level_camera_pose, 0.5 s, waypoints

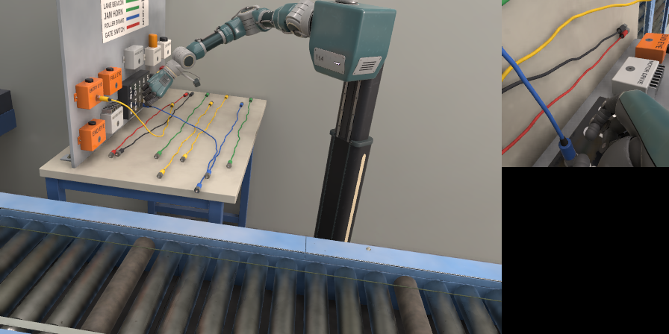R -357 549 1660, -69 68 26, -11 25 -96, 8, tips 19 31 106, 18 64 108, 6 44 65, -10 41 58, -22 41 52. Base. Camera 1486, 4 43 90, 100 -9 0
R411637665431568526489525404008t500500500i500500500m500500500r500500500l500500500 B500500500

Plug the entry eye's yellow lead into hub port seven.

R412633664431568526489525404009t499499501m500499509r500500506l501499506
